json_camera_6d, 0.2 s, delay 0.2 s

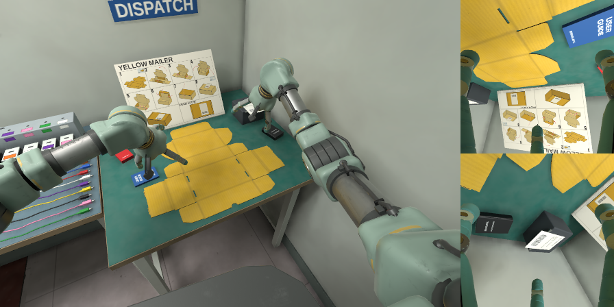R 94 -158 838, -15 26 96, -51 -85 15, 142, tips 0 -82 147, 71 41 147, -71 41 147. L -221 -7 716, 2 21 98, -82 56 -11, 142, tips 0 82 147, 71 -41 147, -71 -41 147. Base. Head -18 44. Camera 1430, 0 -72 -70
{"right": {"position": [0.094, -0.158, 0.838], "rotation": [-0.847, 0.466, -0.255, -0.510, -0.847, 0.149], "gripper": 0.142, "thumb": [0.000, -0.082, 0.147], "index": [0.071, 0.041, 0.147], "middle": [-0.071, 0.041, 0.147]}, "left": {"position": [-0.221, -0.007, 0.716], "rotation": [0.570, 0.801, -0.181, -0.821, 0.560, -0.107], "gripper": 0.142, "thumb": [0.000, 0.082, 0.147], "index": [0.071, -0.041, 0.147], "middle": [-0.071, -0.041, 0.147]}, "base": [0.000, 0.000, 0.000], "head": [-0.310, 0.764]}

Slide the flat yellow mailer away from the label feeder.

{"right": {"position": [0.094, -0.158, 0.838], "rotation": [-0.847, 0.466, -0.255, -0.510, -0.847, 0.149], "gripper": 0.142, "thumb": [0.000, -0.082, 0.147], "index": [0.071, 0.041, 0.147], "middle": [-0.071, 0.041, 0.147]}, "left": {"position": [-0.247, 0.005, 0.707], "rotation": [0.533, 0.824, -0.194, -0.837, 0.481, -0.261], "gripper": 0.142, "thumb": [0.000, 0.082, 0.147], "index": [0.071, -0.041, 0.147], "middle": [-0.071, -0.041, 0.147]}, "base": [0.000, 0.000, 0.000], "head": [-0.310, 0.764]}
